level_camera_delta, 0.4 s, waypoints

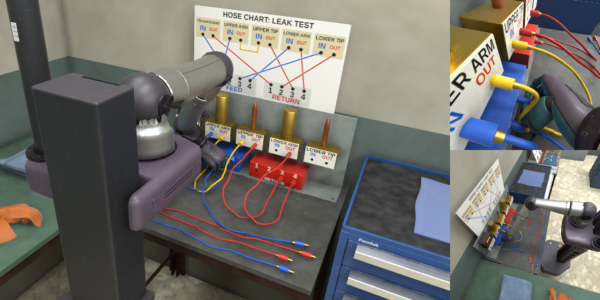R 15 774 1333, 13 86 49, 85 16 -51, 3, tips 15 34 105, 18 61 107, 7 43 68, -10 41 60, -22 40 55. Base. Camera 802, 2 47 88, 100 -5 0

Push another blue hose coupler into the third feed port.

R498474492498496499516t505487502i499508501m499500506r500499508l501499504
